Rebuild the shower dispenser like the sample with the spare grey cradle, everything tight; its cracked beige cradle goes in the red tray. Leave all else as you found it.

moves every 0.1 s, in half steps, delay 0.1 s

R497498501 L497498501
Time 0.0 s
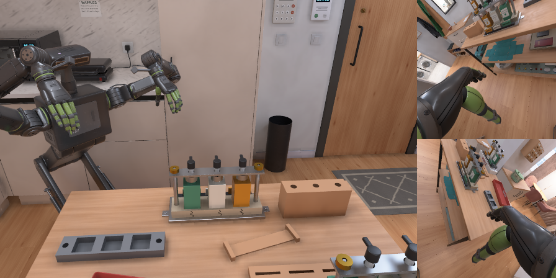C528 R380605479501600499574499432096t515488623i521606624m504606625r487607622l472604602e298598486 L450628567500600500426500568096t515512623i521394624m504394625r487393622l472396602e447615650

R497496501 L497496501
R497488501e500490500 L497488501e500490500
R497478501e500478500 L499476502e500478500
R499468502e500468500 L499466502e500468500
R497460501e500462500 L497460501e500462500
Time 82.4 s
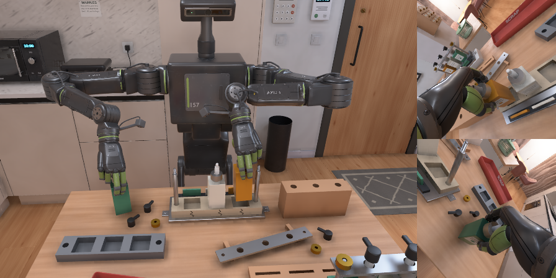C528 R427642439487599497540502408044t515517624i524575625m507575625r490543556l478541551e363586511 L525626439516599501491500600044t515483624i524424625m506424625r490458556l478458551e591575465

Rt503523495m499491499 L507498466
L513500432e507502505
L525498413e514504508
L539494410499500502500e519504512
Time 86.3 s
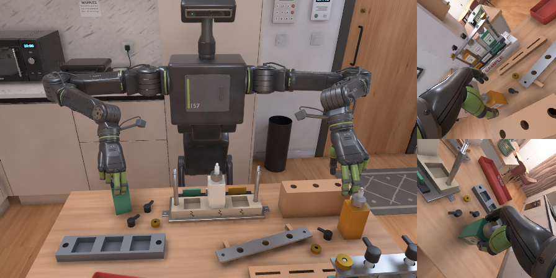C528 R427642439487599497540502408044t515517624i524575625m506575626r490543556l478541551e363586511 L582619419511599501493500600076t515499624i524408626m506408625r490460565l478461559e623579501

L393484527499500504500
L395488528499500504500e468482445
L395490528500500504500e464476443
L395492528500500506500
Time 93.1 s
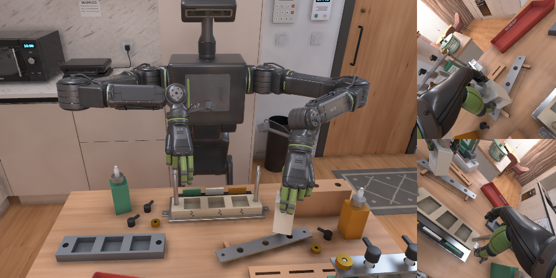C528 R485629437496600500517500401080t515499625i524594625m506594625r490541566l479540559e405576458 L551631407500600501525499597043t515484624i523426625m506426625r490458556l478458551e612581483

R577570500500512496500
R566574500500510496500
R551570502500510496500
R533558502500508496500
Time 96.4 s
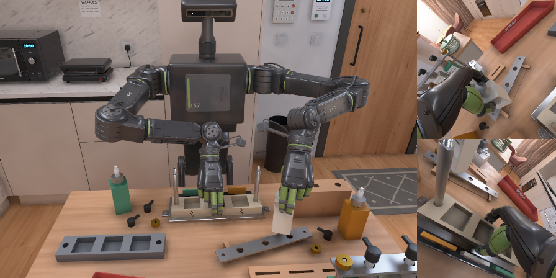C528 R503657437500600500506500400061t515507625i524582625m506582625r490541562l479540555e426593451 L550631407500600501525499597043t515484624i523426625m506426625r490458556l478458551e612581483

R499494504l500500498
R499478504r500500497l500500498
R499456502
R497430501r500501498l500501498
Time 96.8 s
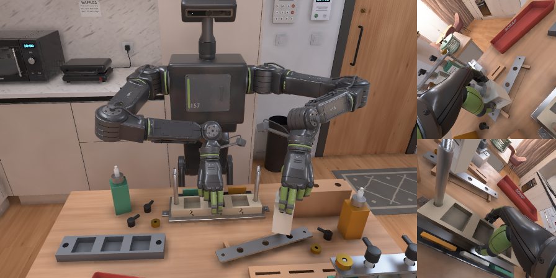C528 R503655437500600500506500400061t515507625i524582625m506583625r490540559l479540553e426593451 L550631407500600501525499597043t515484624i523426625m506426625r490458556l478458551e612581483

R497410503
R497402503
R499402502r499501499l500501499
R499402502
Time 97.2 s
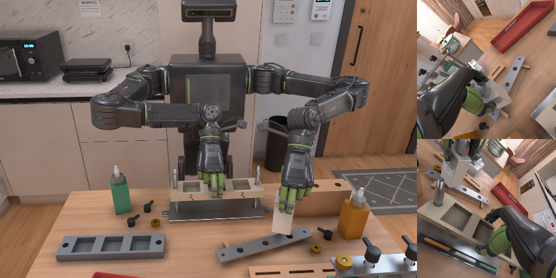C528 R503635437500600499506499400061t515507625i524582625m506582625r491541557l479541551e425580451 L550631407500600501525499597043t515484624i523426625m506426625r490458556l478458551e612581483

R497404501
R497414501r500501499
R497428501
R499458502
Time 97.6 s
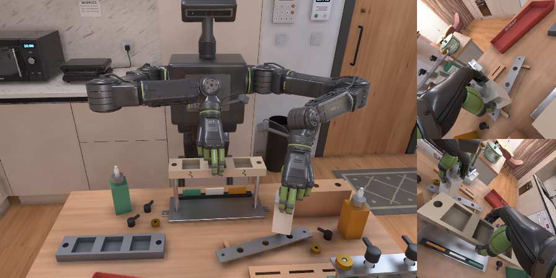C528 R503618437500600500506500400061t515507625i524582625m506582625r490542556l478542551e425571452 L550631407500600501525499597043t515484624i523426625m506426625r490458556l478458551e612581483

R499484502
hold
R497498503
R494498498
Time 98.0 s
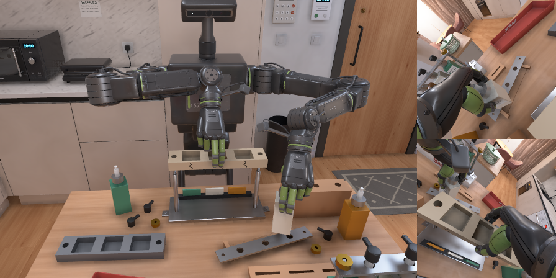C528 R503613437500600500506500400061t515507625i524582625m506582625r490543556l478542551e425568453 L550631407500600501525499597043t515484624i523426625m506426625r490458556l478458551e612581483

R481492471500502500500 Lt500477495m500511497r500499499
R467490442500504500500
R453496422498506499500
R448508413496506499500
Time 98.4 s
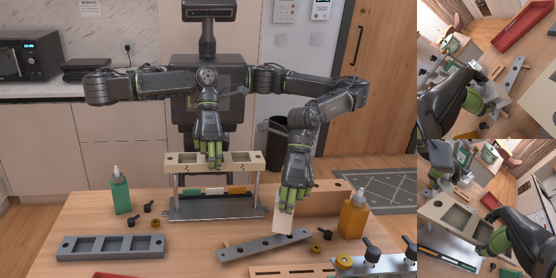C528 R500612430500600500505500400061t515507625i524582625m506582625r490543556l478542551e421569453 L550631408500600501525499597043t514484624i524426625m506425625r490457556l478458550e612581483

R446518411496506499500
R449524414497508501500
R451530415497508501500
R454534414496506499500
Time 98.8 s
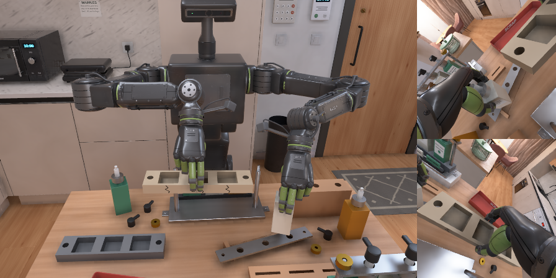C528 R487617408499600498499498400061t515507625i524582625m506582625r490543556l478542551e413575455 L550631407500600501525499597043t514484624i524426625m507425625r490457556l478458550e612581483

R456536414496506499500
R457538413496506500500
R458540413496508500500 Lt502478496
R463540413496508499500
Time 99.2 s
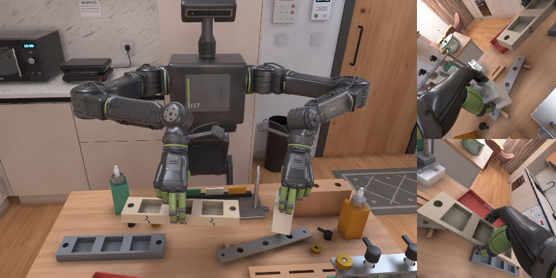C528 R479625391499600497495497400061t515507625i524582625m506582625r490543556l478542551e412579455 L550631407500600501525499597043t514484624i524426625m507425625r490457556l478458550e612581483

R465540414496506499500
R465540412496506500500
R467540412496506500500
R469540413496506499500
